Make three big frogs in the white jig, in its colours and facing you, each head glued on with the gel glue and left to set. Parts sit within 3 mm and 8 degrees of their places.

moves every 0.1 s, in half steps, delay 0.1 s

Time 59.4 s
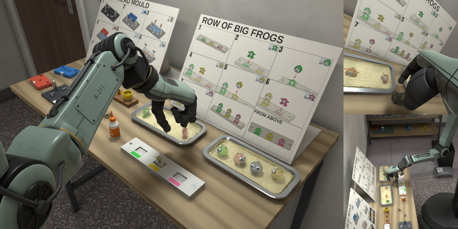C535 R494616409502600501595498531012t520535648i521579650m508553589r487548579e442567309

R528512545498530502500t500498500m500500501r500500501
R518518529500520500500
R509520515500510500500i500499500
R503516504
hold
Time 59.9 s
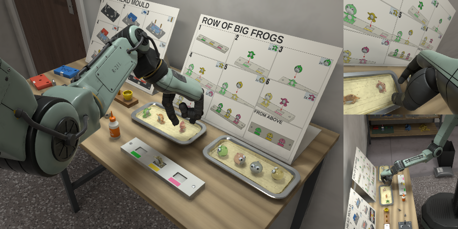C535 R500620418500600499600500510014t520533648i521579650m508552590r486548580e447558328

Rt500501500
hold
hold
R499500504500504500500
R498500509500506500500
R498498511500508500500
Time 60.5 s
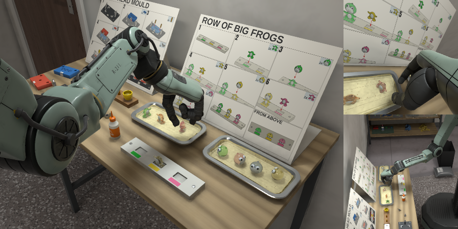C535 R499621418500600500600500509013t520534648i521579650m508552590r486548580e447558328

R498500511500512500500
R497500515500514500500
R497500517500514500500
R497500517500516500500
R495498517500518500500
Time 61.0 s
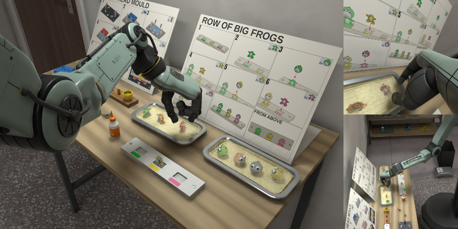C535 R499621423500600500600500496013t520534648i521579650m508552590r486548580e448552337

R495498517500516500500
R497500515500512500500
R500500508500508500500
hold
R500498500
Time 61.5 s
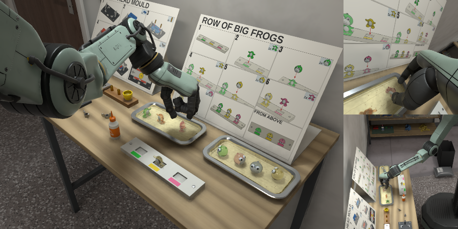C535 R498621426500600500599500484013t520534648i521579650m508552590r486548580e449547344

hold
hold
R502510500
R504520501
R504526499
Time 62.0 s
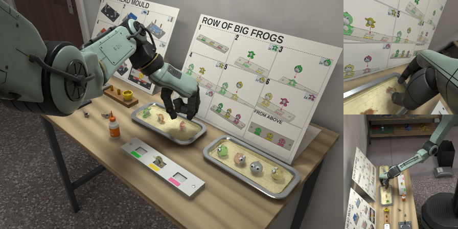C535 R498623426500600500599500485013t520534648i521579650m508552590r486548580e449546345

R502528500
R502524500
R500516500
R500510500
R500504500500498500500
